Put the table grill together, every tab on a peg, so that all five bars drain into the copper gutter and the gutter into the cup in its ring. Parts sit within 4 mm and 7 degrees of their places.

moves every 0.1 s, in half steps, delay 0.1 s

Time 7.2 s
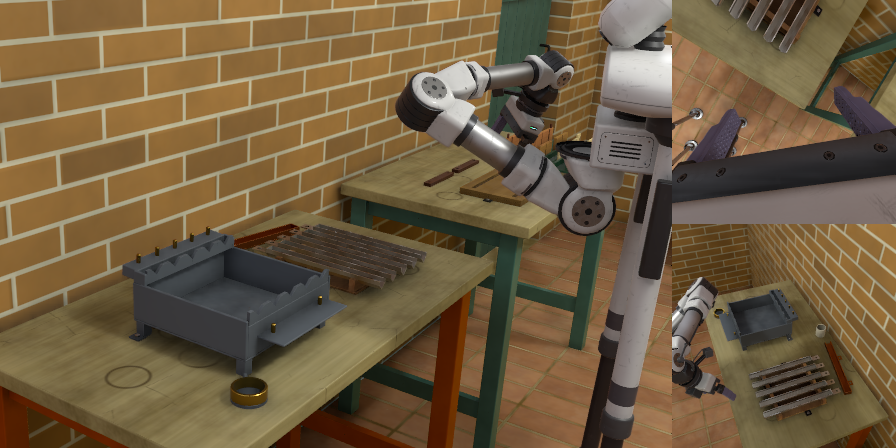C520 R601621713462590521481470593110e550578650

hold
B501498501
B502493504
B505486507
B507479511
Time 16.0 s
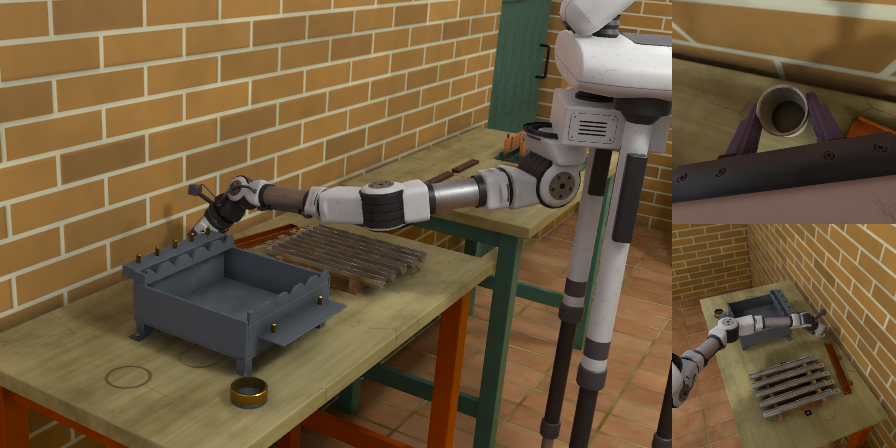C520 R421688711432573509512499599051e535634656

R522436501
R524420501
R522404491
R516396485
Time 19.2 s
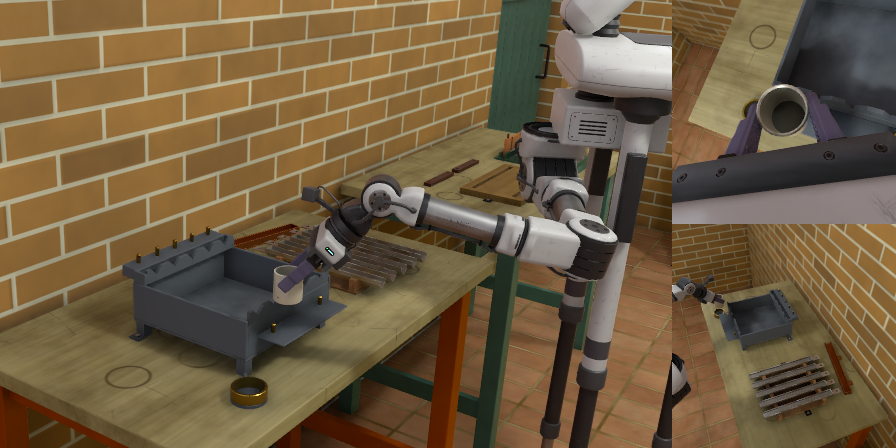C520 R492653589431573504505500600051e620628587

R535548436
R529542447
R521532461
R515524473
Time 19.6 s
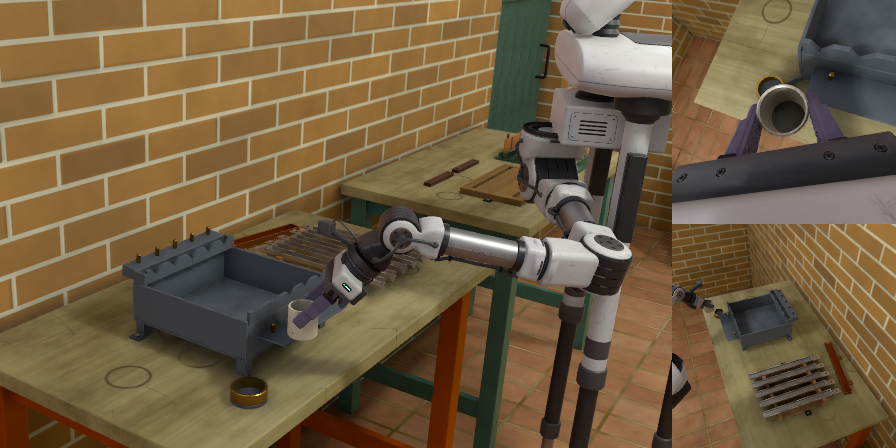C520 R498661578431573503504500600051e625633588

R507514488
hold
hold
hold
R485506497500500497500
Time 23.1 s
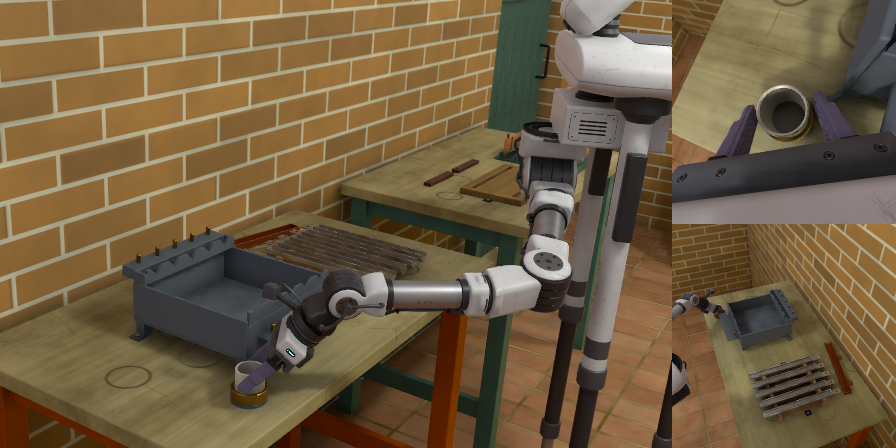C520 R475686571431572503504500600065e602644592

R500462500
R500432500
R500410500
R498392499
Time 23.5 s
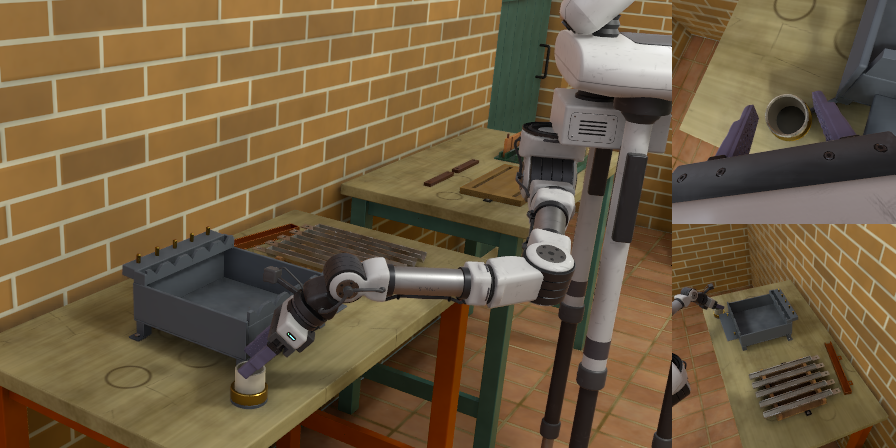C520 R475676571431572502504500600065e603640591

R499390504502500501500
R499404532500496500500
R498426563501492498500
R497456592500488497500
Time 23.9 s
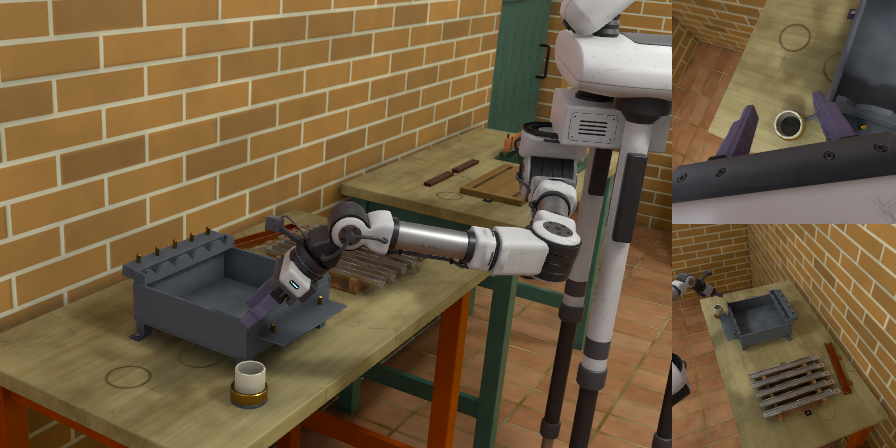C520 R475656575431572501502500600065e603628589

R496478606500486497500
R497492612500486497500
R497498612501486498500
R496502614502486497500
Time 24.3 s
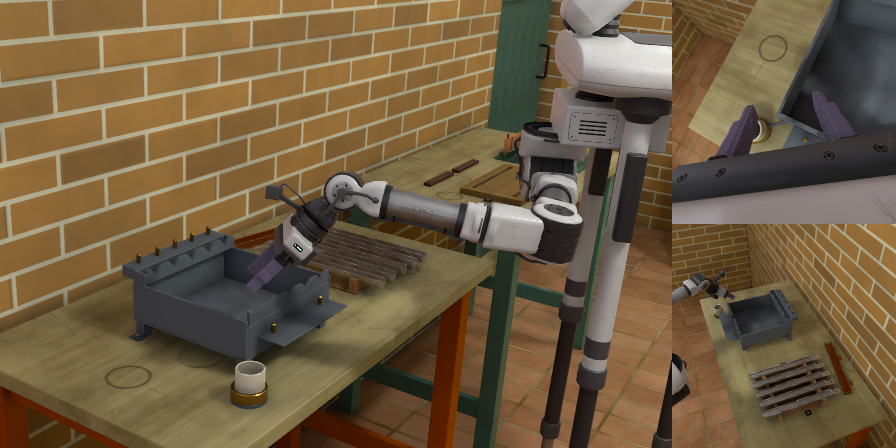C520 R475651597433574494492500600065e603620589

R498506615501486496500e460488510
R498506615501486496500e449490515
R499508613501486498500e444490519
R499508613501486498500e438484524
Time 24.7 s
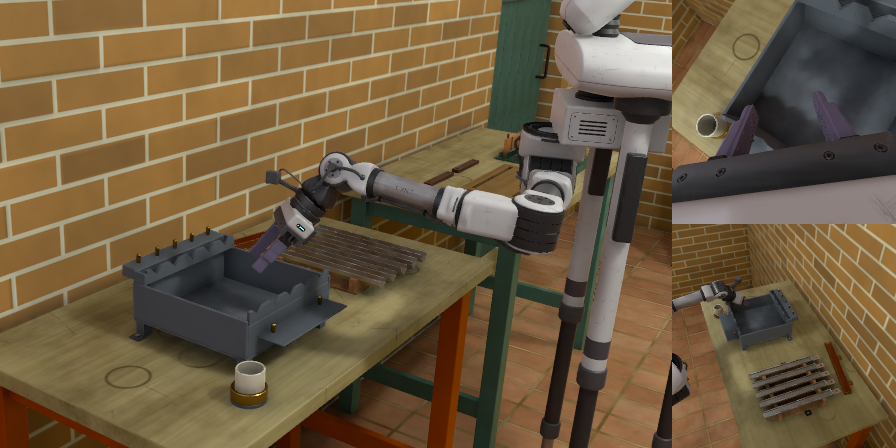C520 R474652621436575488482500598065e595617591

R499508613501486496500
R498510615501486496500
R498508615502486497500
R498510615502486497500
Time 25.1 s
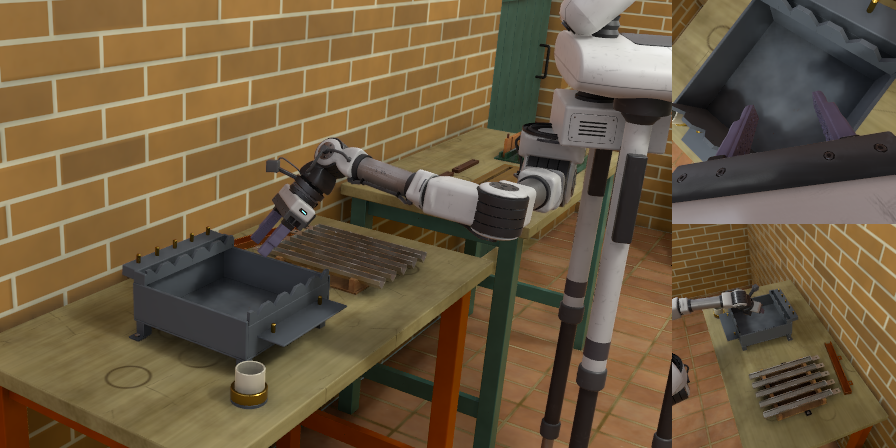C520 R474655648439577481470500595065e576614599

R499508613500486497500
R499510613500486497500
R499510613502486497500
R499512616502486497500
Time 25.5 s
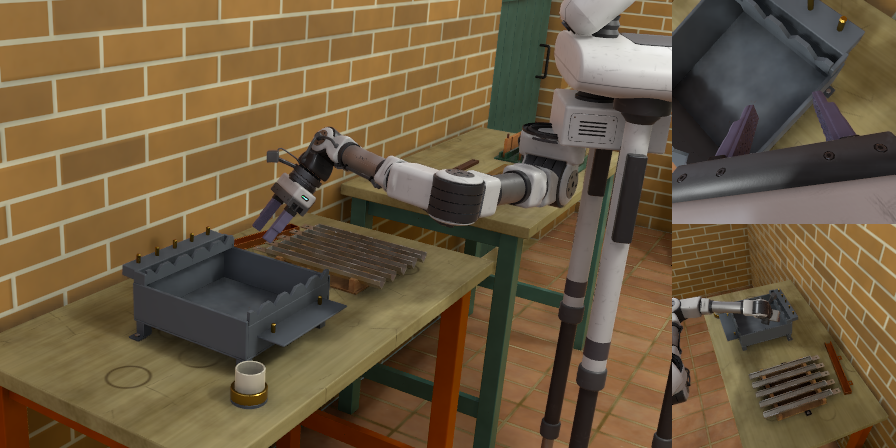C520 R473656672443579476461500592065e559612613

R500514614500486497500
R500516614500486497500
R499516613502486497500
R499518613502486497500
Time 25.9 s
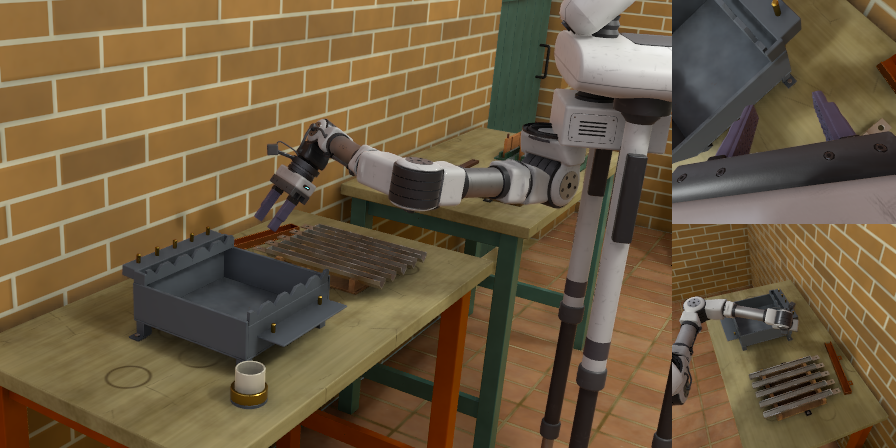C520 R473659693447580471452500588065e547613627

R499520613501488498500
R500522614501488498500
R502522613502486497500
R500524612502486497500
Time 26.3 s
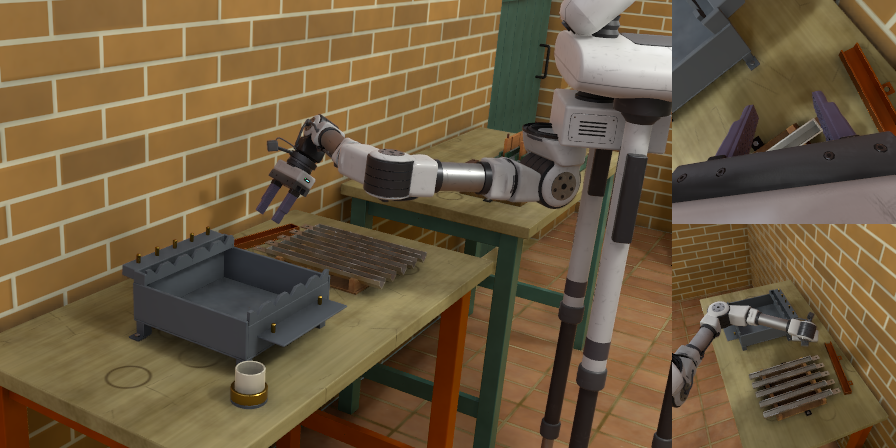C520 R473664719453581467443500582065e534616656

R500526612501486498500
R500528612501488498500
R501528610503488500500
R501528607503488500500
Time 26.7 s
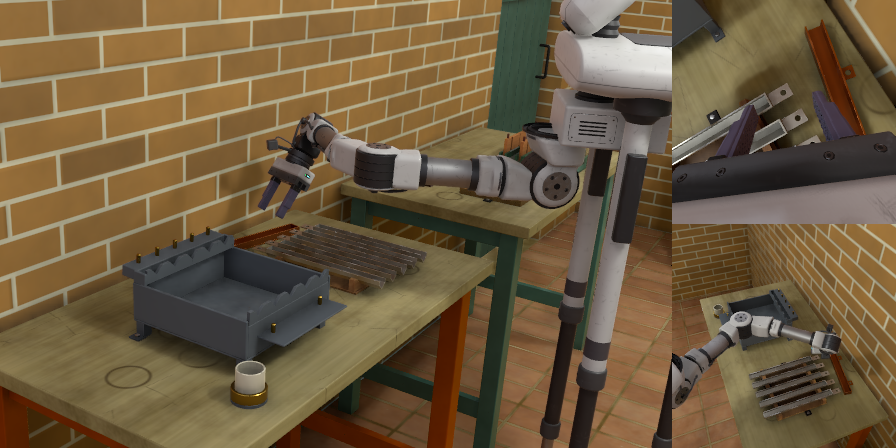C520 R473669740457583463436501577065e531619675

R500528602503488500500
R501526587501490498500
R500522572501492498500
R500514554502494501500
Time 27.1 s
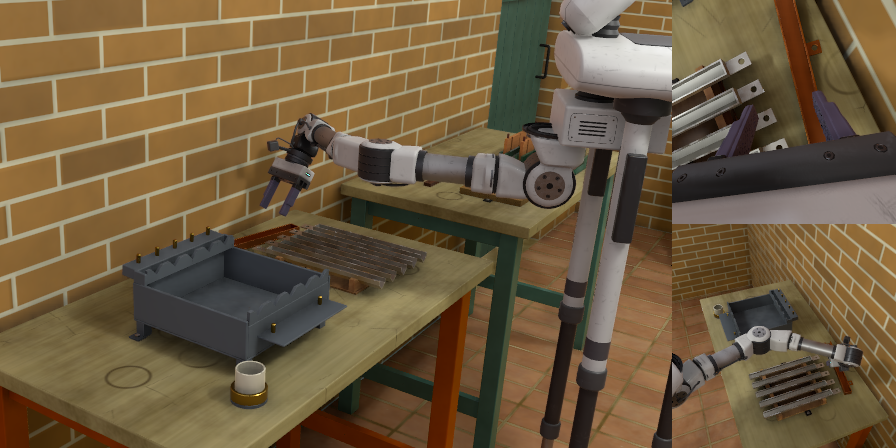C520 R473675760462584461429501571065e534622700

R500510540502496501500
R499506522
hold
hold
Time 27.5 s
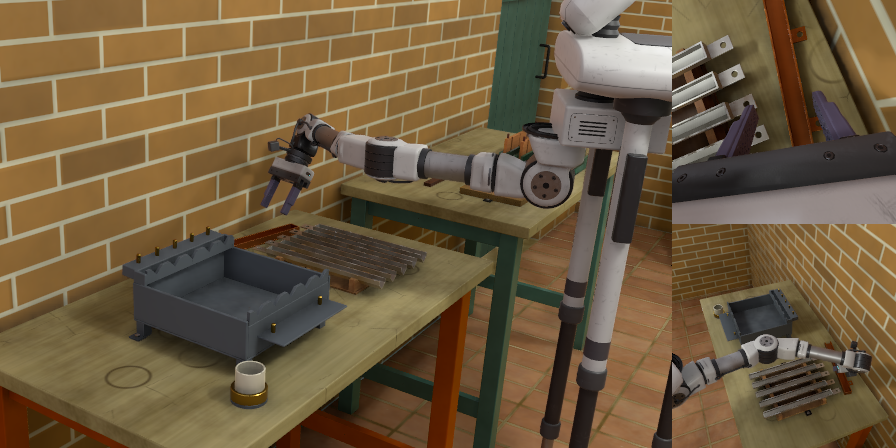C520 R472677767463584460427500569065e538624712

hold
hold
R490514493500498500487
R479530485
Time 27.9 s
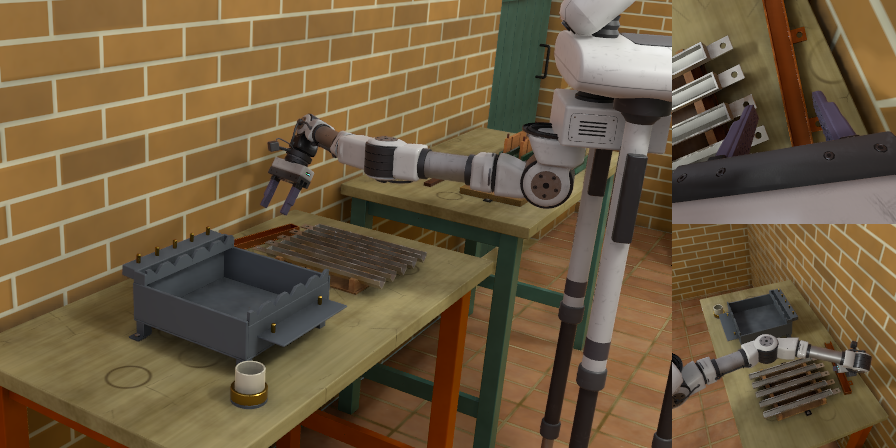C520 R472677767462584460427500569065e538624712

R469548478502500501500
R465556474502500501500
R466556472
R471550476
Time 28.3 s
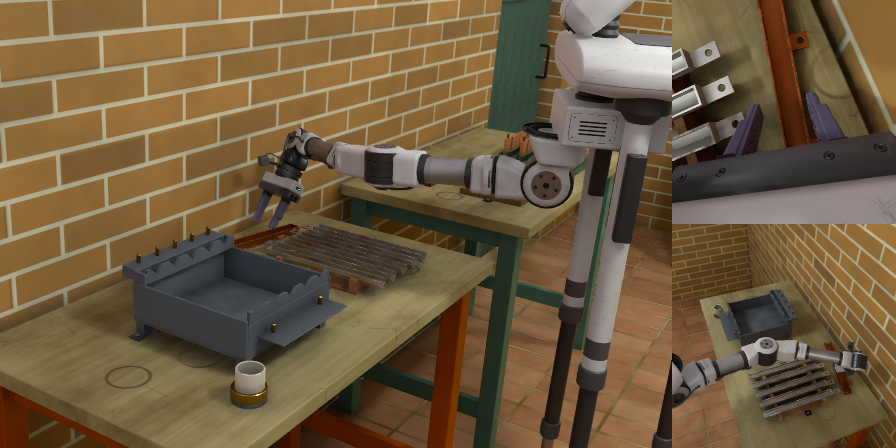C520 R465688761463584460427500568052e538629711

R477538481
R484528488
R492514494
hold
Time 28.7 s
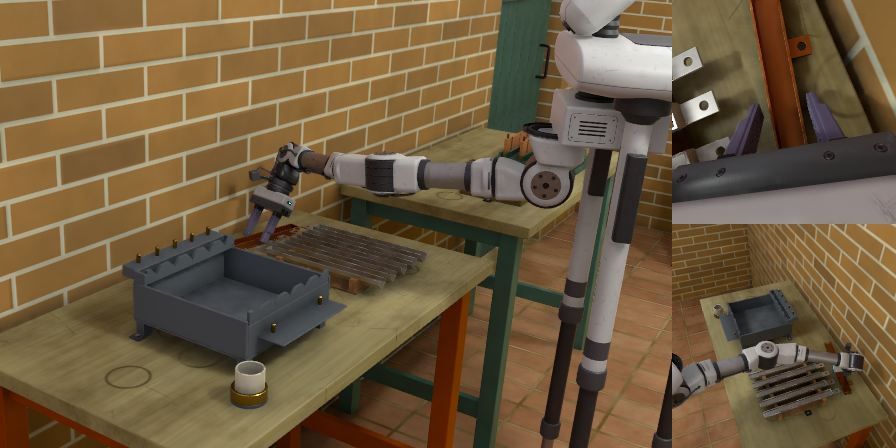C520 R461694758463584460427499568052e539632712

R500500500
hold
R499500502500500500473
hold
hold
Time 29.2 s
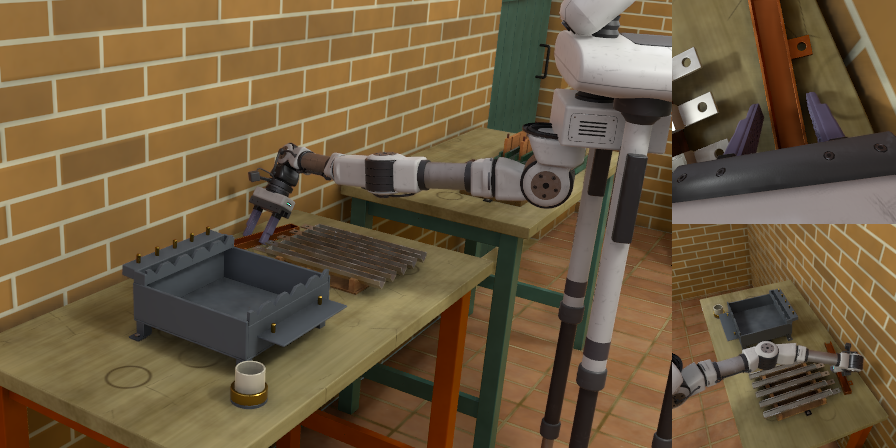C520 R461695758463584460427499568052e539632712

hold
hold
hold
hold
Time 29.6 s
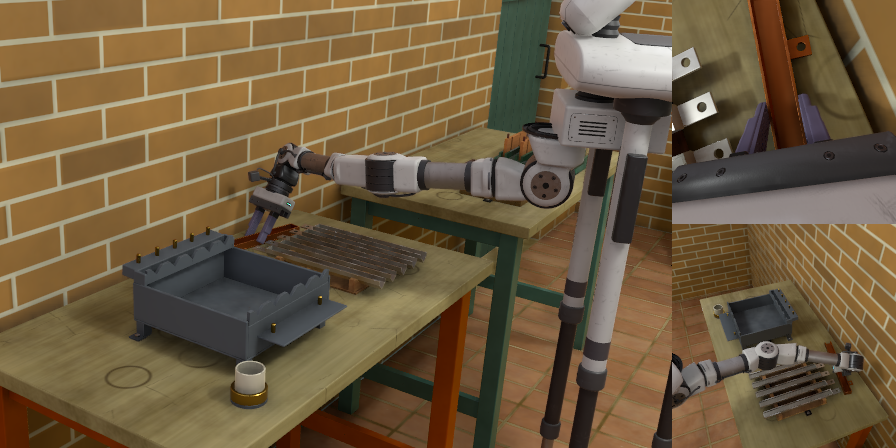C520 R461695758463584460427499568034e539632712

hold
R509482502
R517460500
R523434492
R527416480
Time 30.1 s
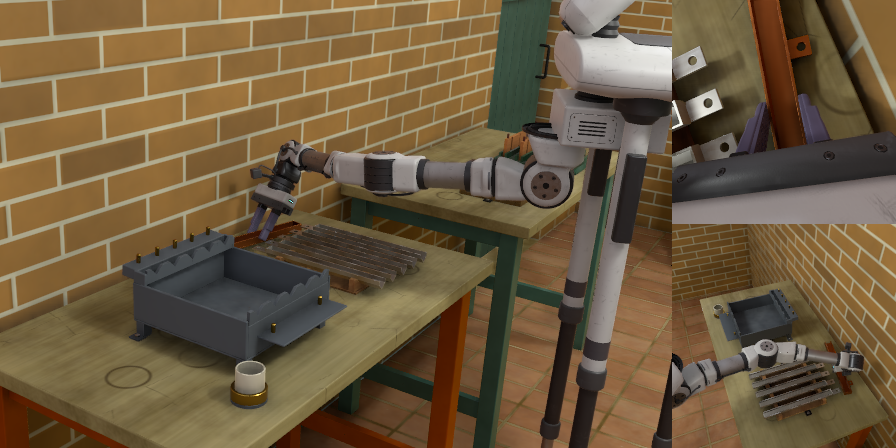C520 R463691759463584461427499568034e538631710

R526410457500498500500
R525410436
R521412424500496500500
R518412421500496500500e490434416
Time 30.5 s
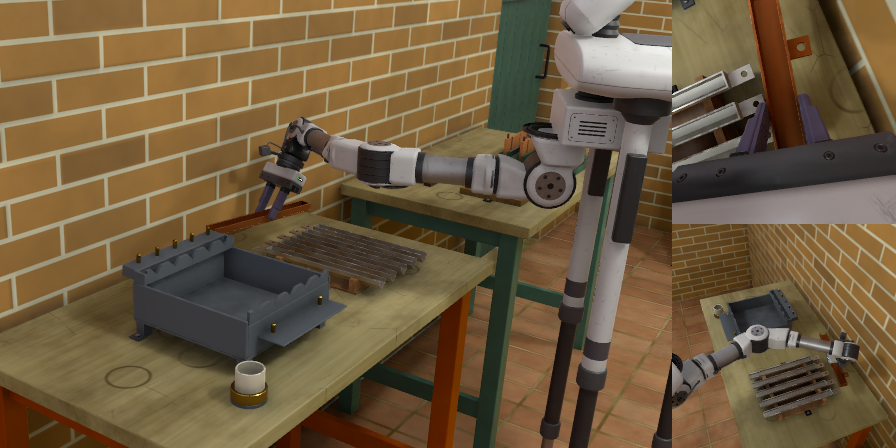C520 R469671749462584461427499568034e532619690

R518412421500496500500e499412420
R519412420498496499500e511400421
R521420414498496499500e516414420
R520430408500496500500e519436413
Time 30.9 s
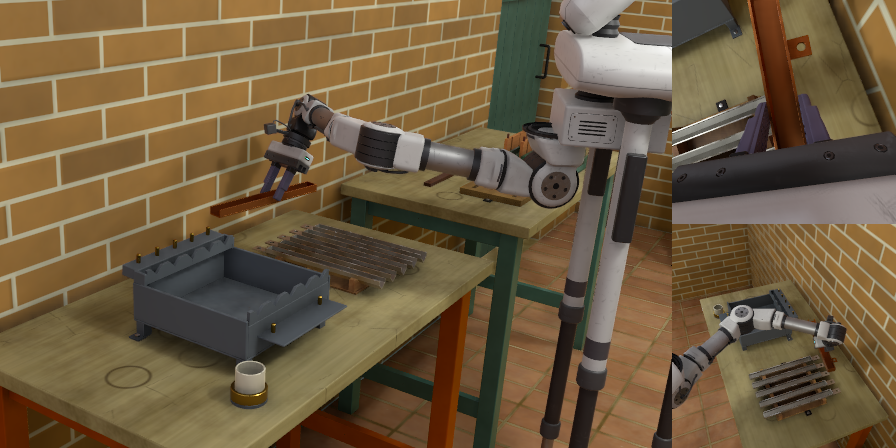C520 R473656734463584460425499566034e532606677

R522440402500494500500
R526448397
R526458393498496499500
R526468390498496499500
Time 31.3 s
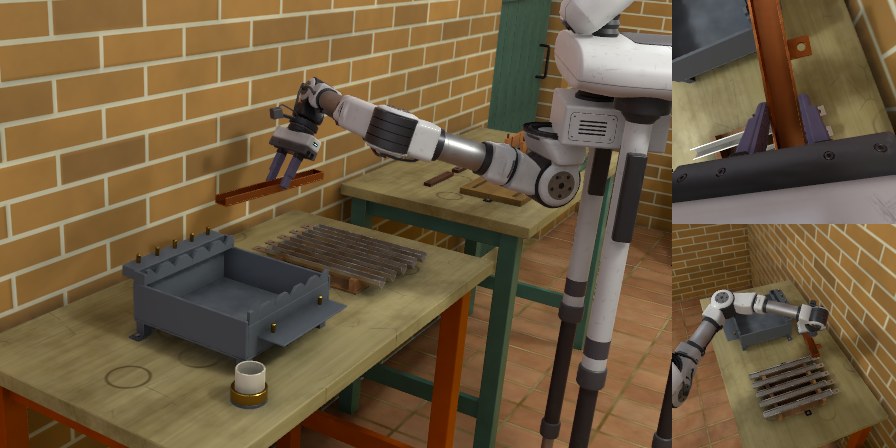C520 R478644715464584459423499564034e537595658

R526476387500494500500
R528484387500494500500
R528492387
R528498387498496499500
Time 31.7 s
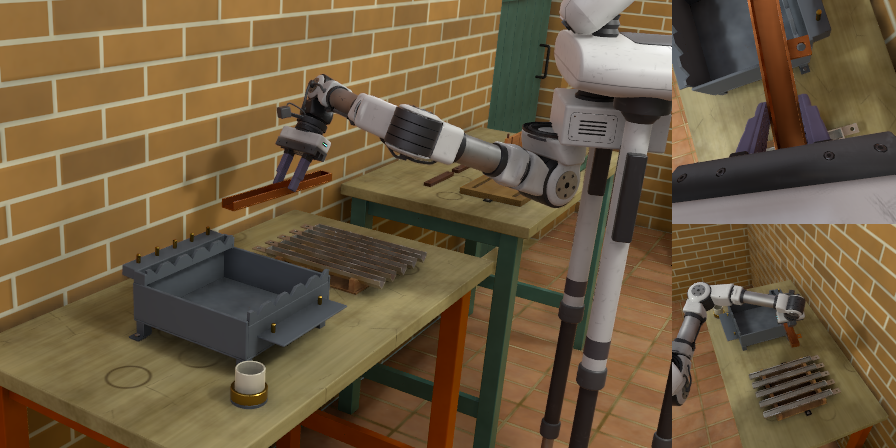C520 R484639691466584458421499562034e546591637

R527506386500494500500
R528510387500494500500e563514417
R527512389e567516422
R527514389498496499500
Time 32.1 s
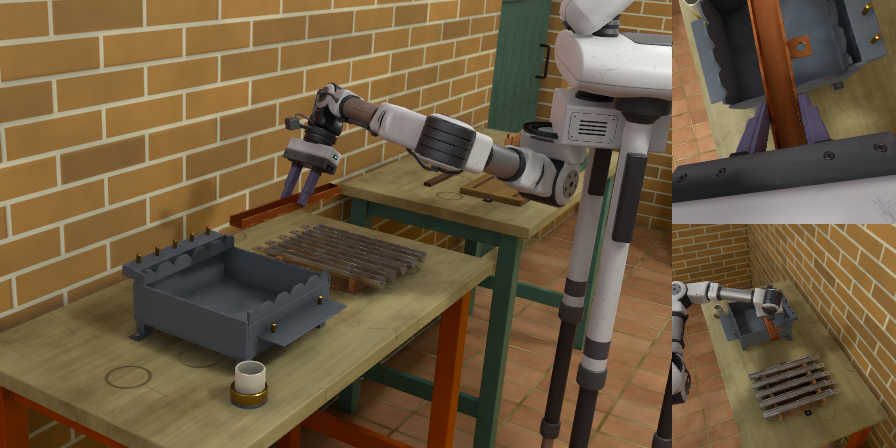C520 R490640668467584457419499559034e559591619

R529516390
R529518390500496500500
R529518390500494500500
R529520390
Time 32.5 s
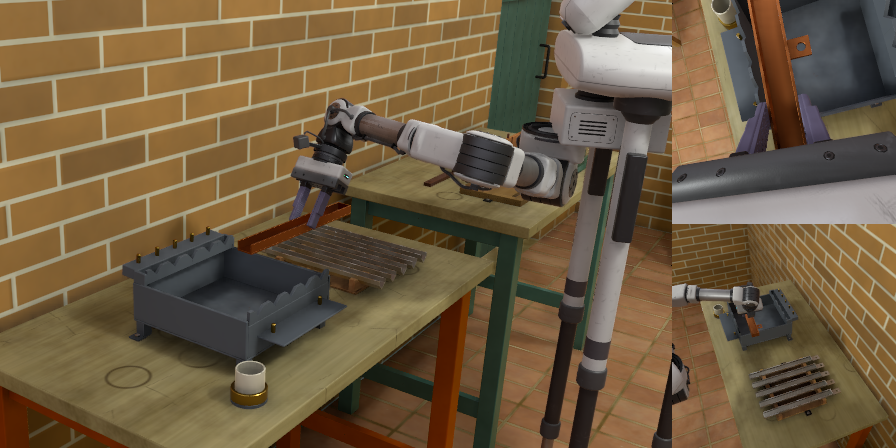C520 R496644645468584456418500558034e575594605

R528526391497496500500
R528532391497496500500
R527538399500494500500
R525544409
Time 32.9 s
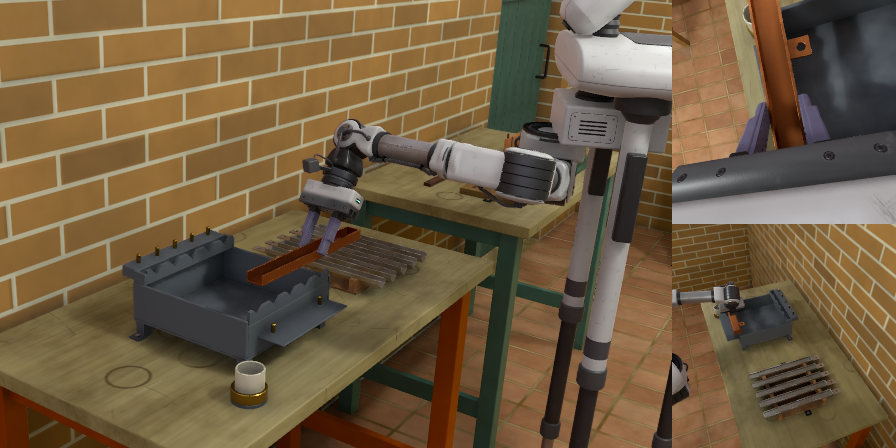C520 R502649622470583454417500555034e591598595

R519548427
R513550448498498499500
R507546473
R503536490
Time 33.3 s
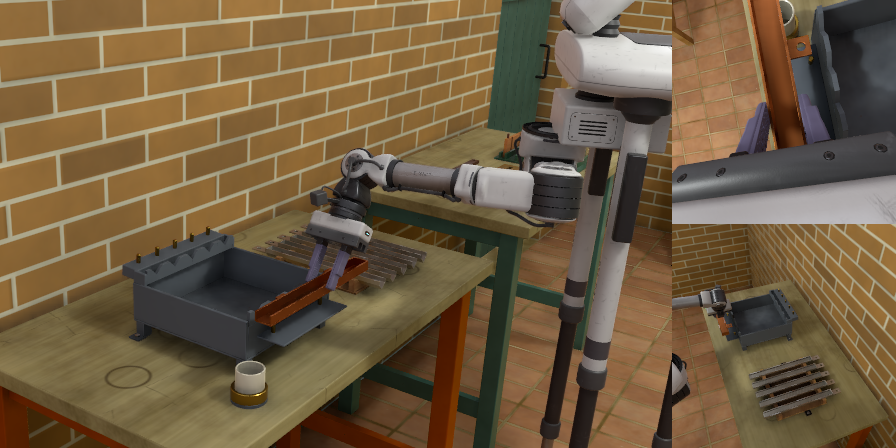C520 R506659606471584454415500553034e602604591

R501520498
hold
hold
hold
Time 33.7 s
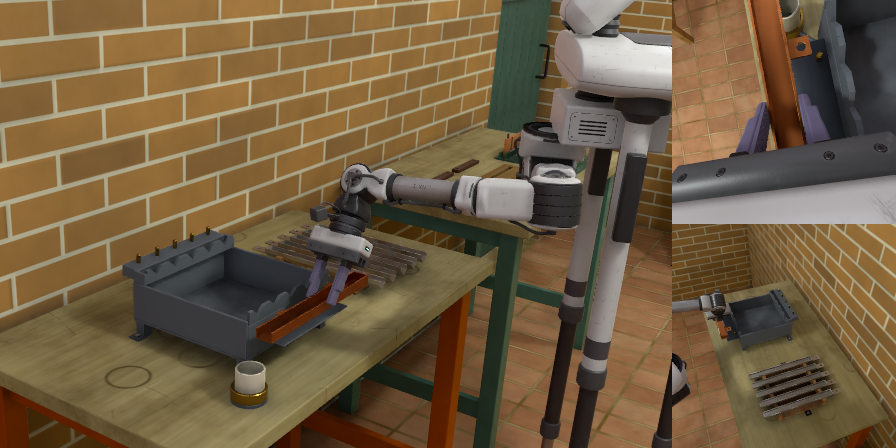C520 R506665604471584453415500553034e602606590

R492502507
R485508514
R480516517
R478520516
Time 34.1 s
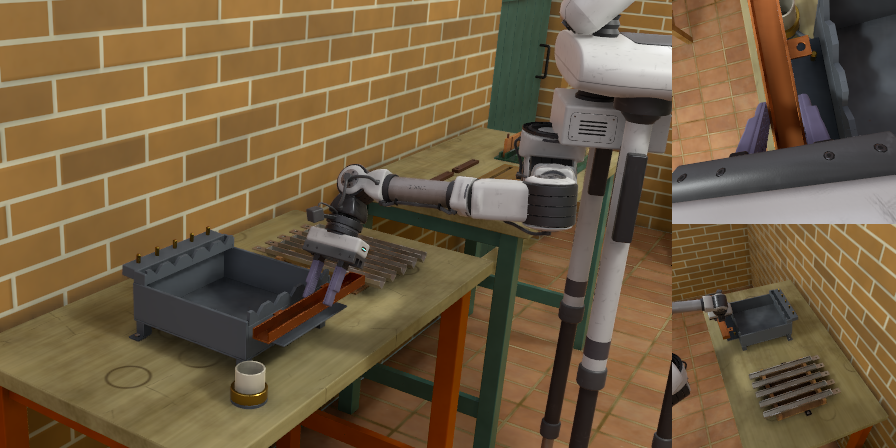C520 R504666606471584454415500553034e600607591

R483526513
R492528507
R499528502
R500524500
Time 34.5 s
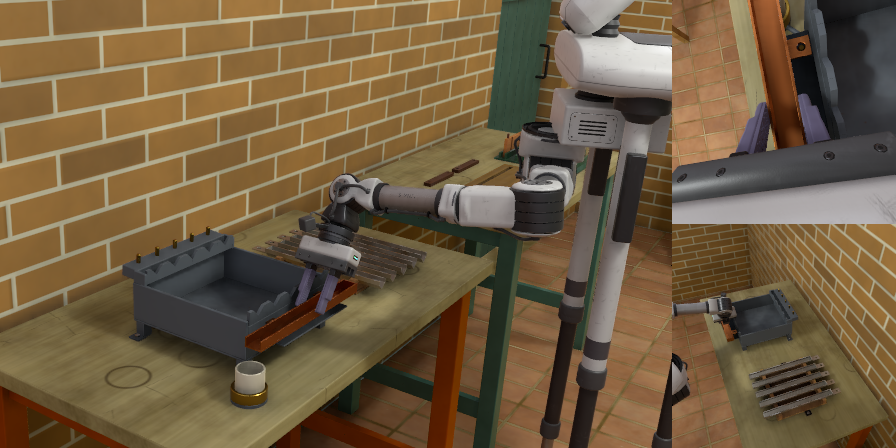C520 R501672608471584453415500553034e595610592

R502518501
R500512500
R500506500
hold
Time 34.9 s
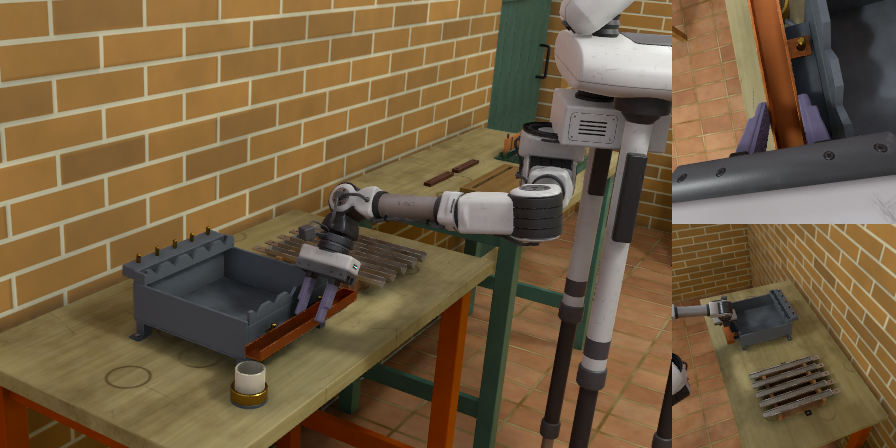C520 R501675608471584454415500553034e595612591

hold
R502502501500500500513
R500500500
hold
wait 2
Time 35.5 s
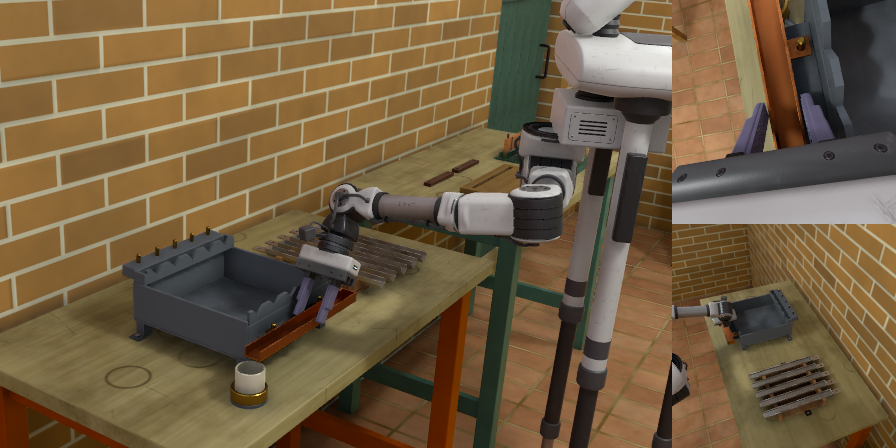C520 R501676608471584454415500553046e595613591

hold
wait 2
R502480501
R502458501
R499430504500502500500
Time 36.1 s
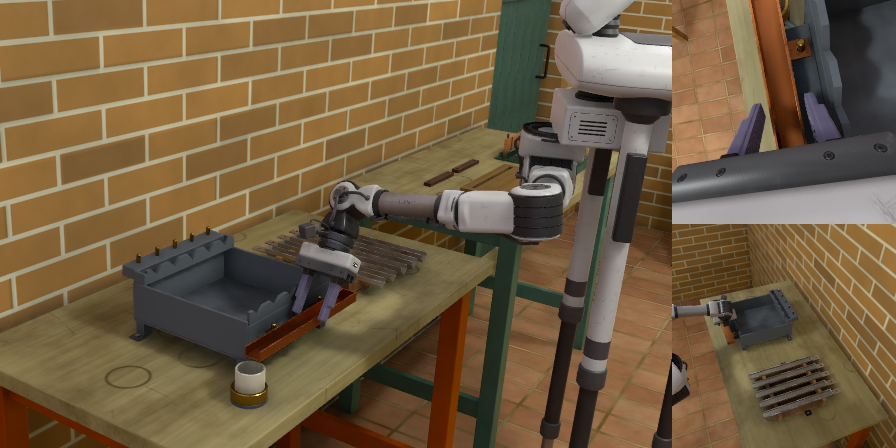C520 R501671608471584453415500553047e595610592

R497416510502506501500
R494424538499516502500
R490448567499528502500
R487470589497536500500
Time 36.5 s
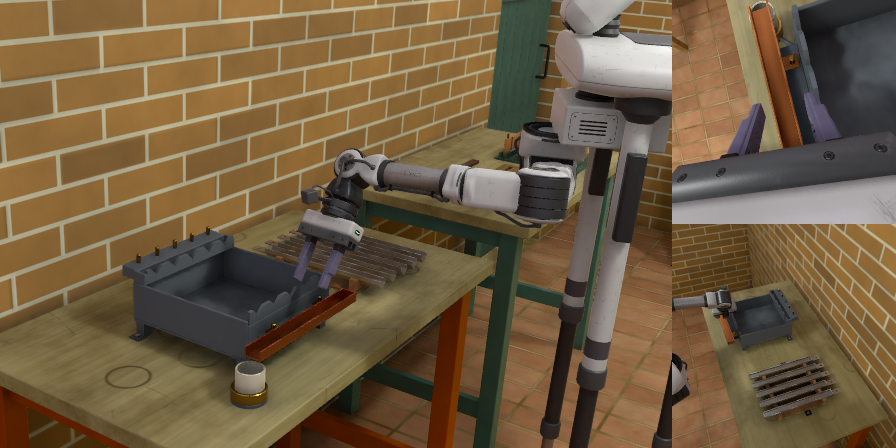C520 R501658614467583456420500560047e596604592

R487484592498540503500
R486492594498540503500
R487496592498540503500
R487502595498540503500
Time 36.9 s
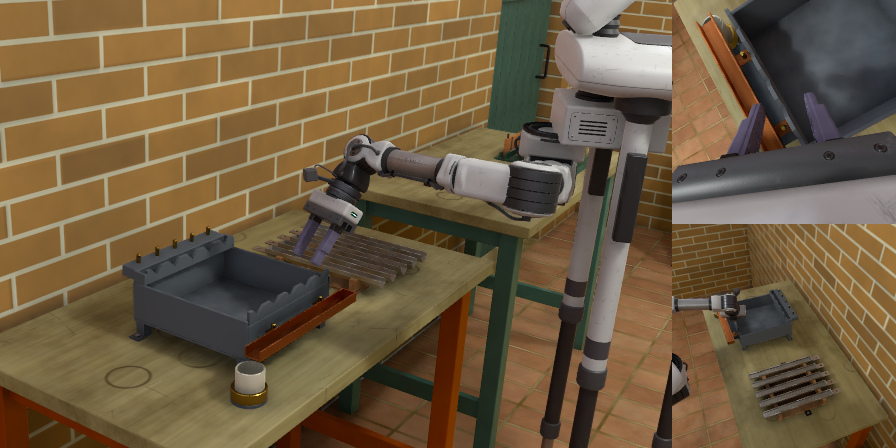C520 R498654633454582465440500580047e593602594

R489506596498540503500
R489510596499540504500
R490512595499538504500
R490516595500538503500
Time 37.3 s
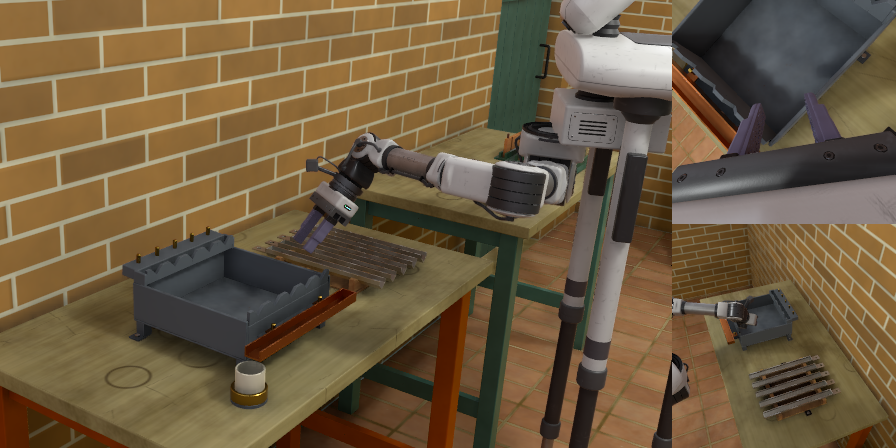C520 R496656653444580479465500594047e586603596

R490518595500540503500
R490522595499540504500
R492526596499540504500
R491530597500540503500e459516522
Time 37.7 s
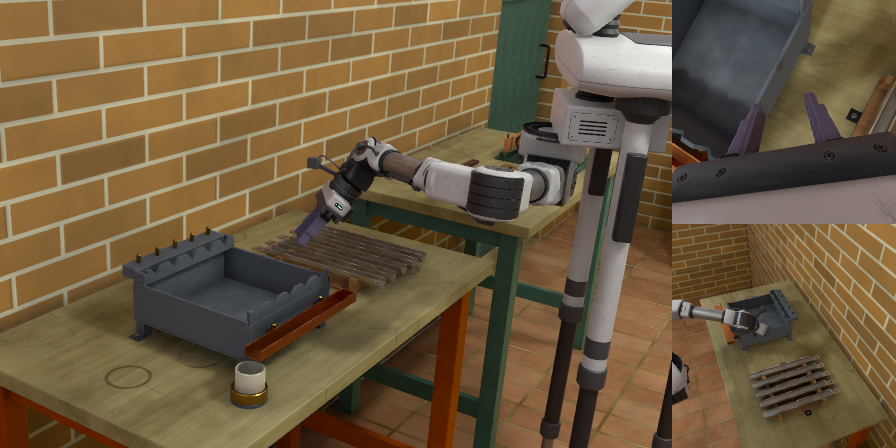C520 R493660673438578495493500600047e578607599

R492532596502540504500
R492534596502540504500
R493536597501540506500
R494540592500538503500
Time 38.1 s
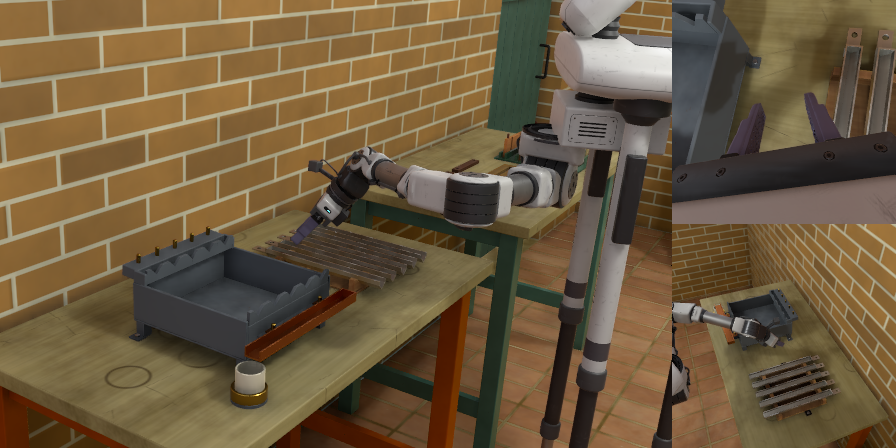C520 R492667693437577514522500598047e569612604

R495540588500536503500
R496534576502532504500e465522531
R497530565502528504500
R497522548502520501500
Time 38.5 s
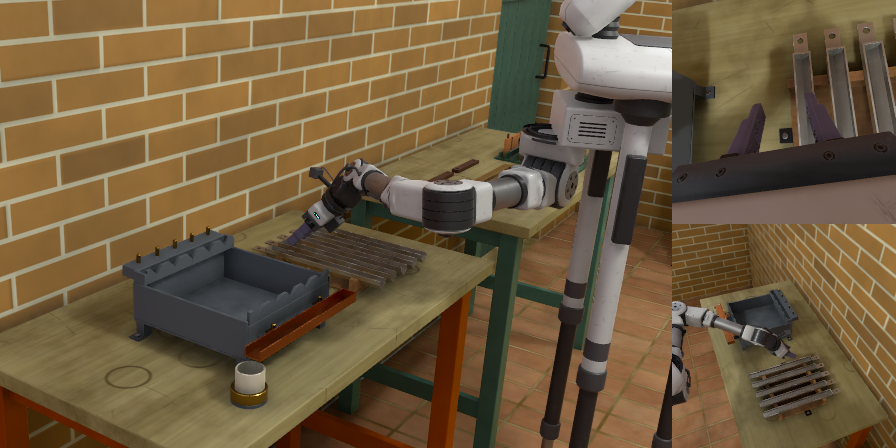C520 R490675712441575531547500588047e559618612

R500516534502514501500
R500508517
R501504506500502500500
R500500500
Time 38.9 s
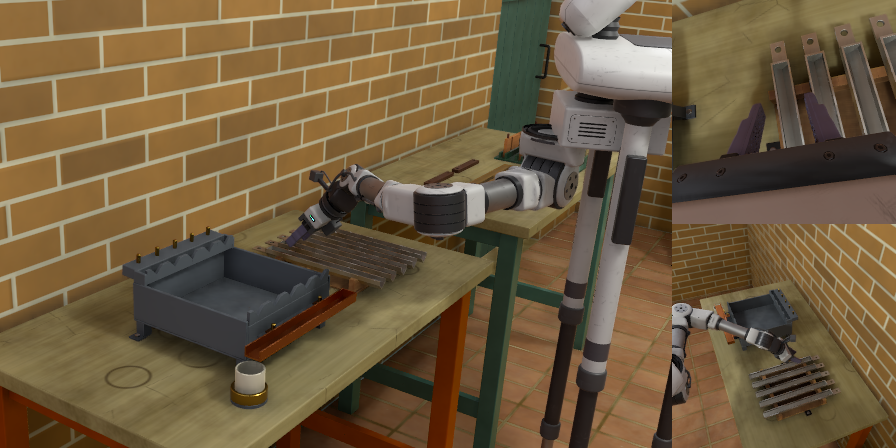C520 R490677717443574535553500585047e557620614

hold
R500502500500500500493
R499516502
R498534503501500498500
R495546504
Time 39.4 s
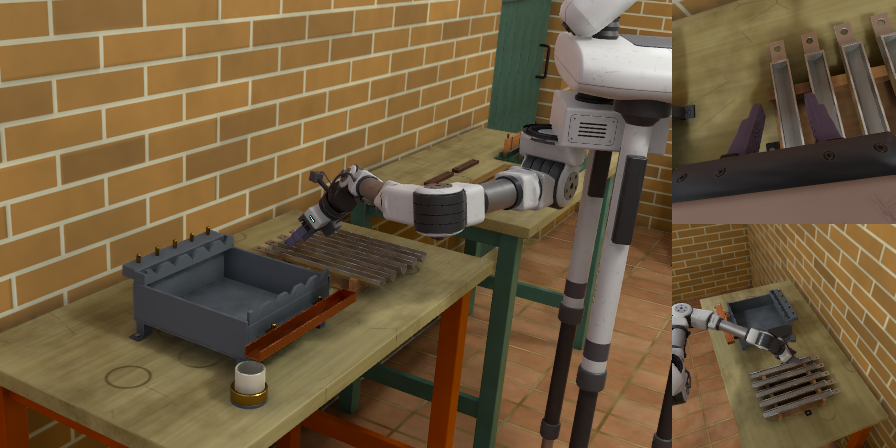C520 R490679717443574535553500585046e557621614

R494550505
R494544505
R496532505500502500500e498514503
R497518500
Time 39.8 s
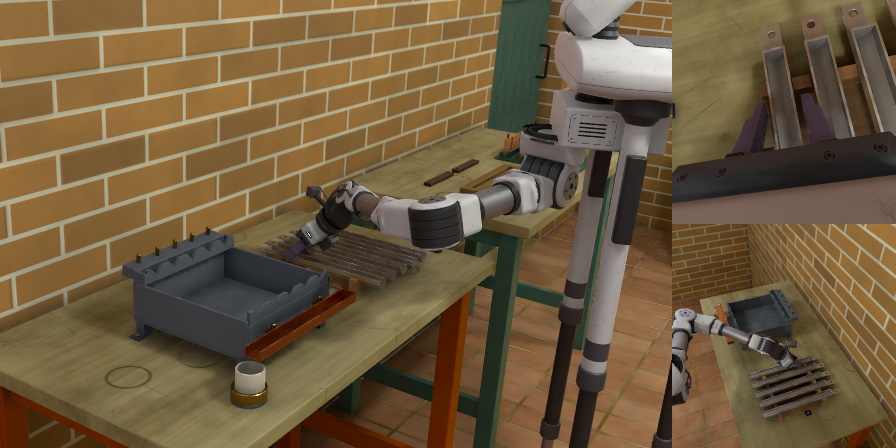C520 R489688718444575536553499585040e556628616

hold
hold
hold
hold
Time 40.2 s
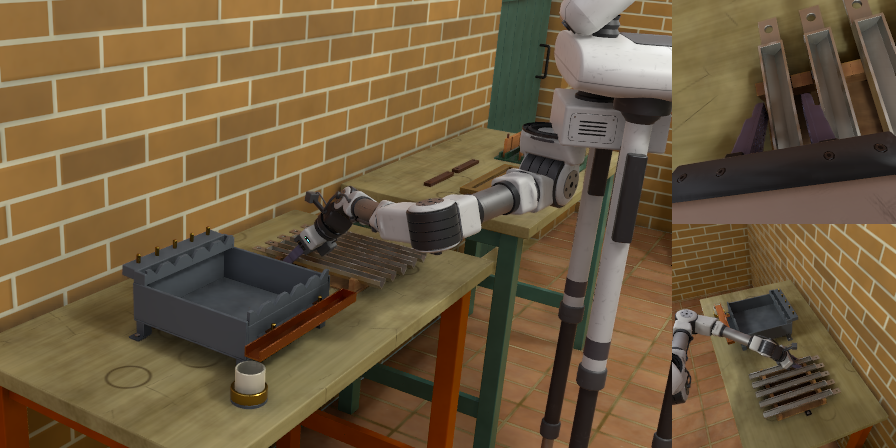C520 R488690718444575536553499585040e556629616

hold
R500500500500500500478
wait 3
R502500501
hold
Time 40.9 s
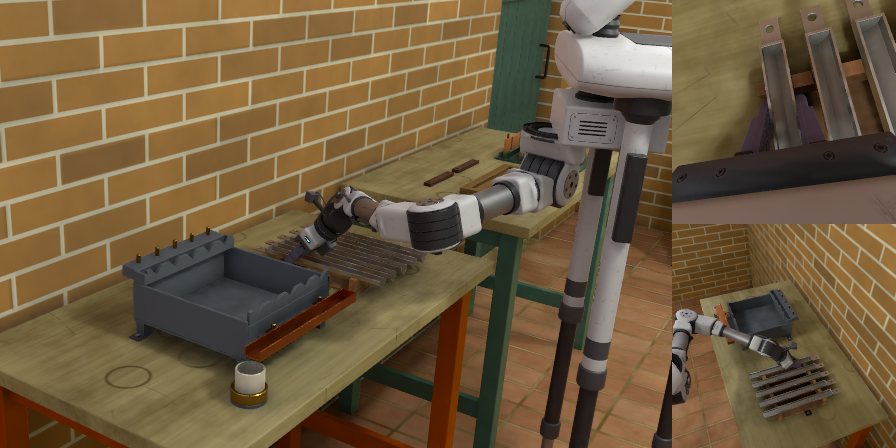C520 R488690718444575536553499585028e556629616

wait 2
R500480500
R500458497
R490434483
R482422467
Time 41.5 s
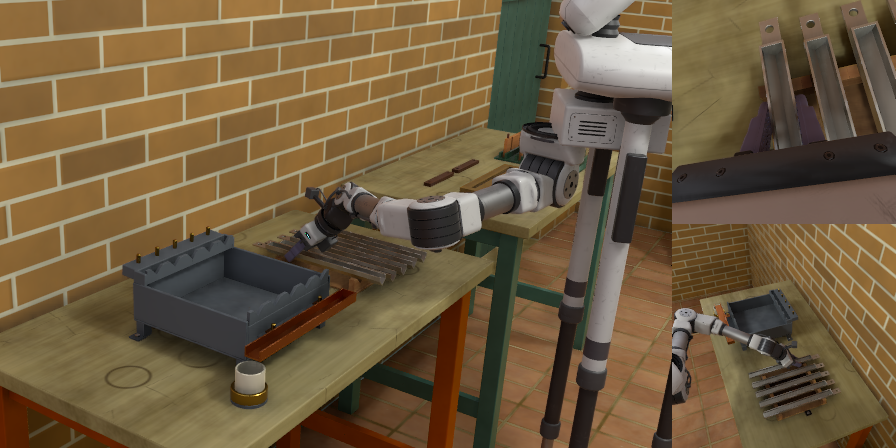C520 R488685718444575536553499585028e556624615

R469422445502500501500e530434472
R460430426
R456434415
R457436414
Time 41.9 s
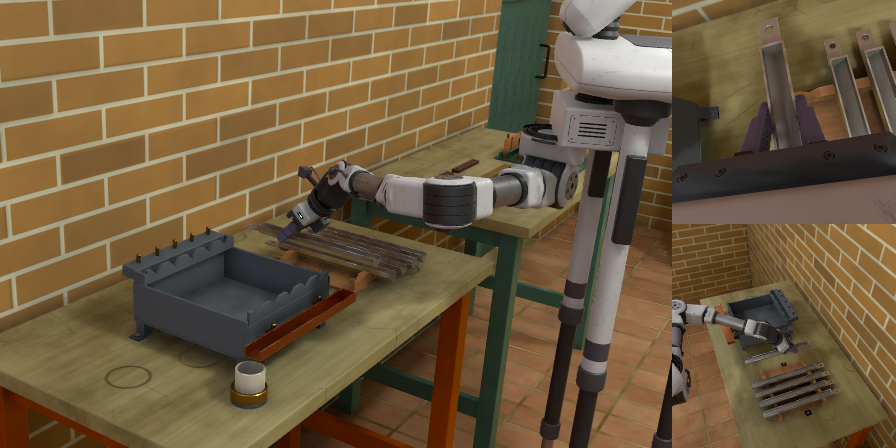C520 R483672707443574536553499585028e562614610

R455440412
R455442412500500503500
R453446411
R452450410
